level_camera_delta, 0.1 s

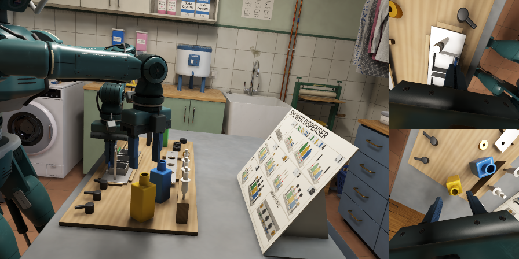R -89 264 669, 1 100 0, 64 -1 77, 58. L -229 368 906, 0 100 -1, -100 0 -2, 3. Base. Camera 426, 3 26 97, 99 -10 0

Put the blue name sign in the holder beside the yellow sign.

R500507500 L500504500501500500497 B500500500
